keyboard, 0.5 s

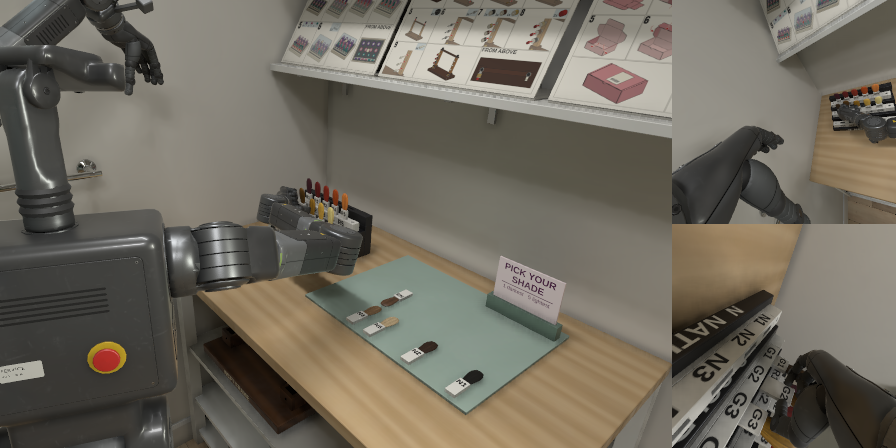R -81 530 1374, 75 24 61, -64 5 77, 10, tips 18 30 106, 18 65 107, 7 45 62, -10 43 56, -22 42 51. L -422 142 1095, 1 100 8, -20 8 -98, 96, tips 15 12 123, 21 -106 124, 4 -106 125, -13 -107 122, -28 -104 102. Base. Camera 650, 1 39 92, 100 -3 0

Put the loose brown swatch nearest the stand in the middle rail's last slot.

R> d1 f11 w1 k2 j2 x10
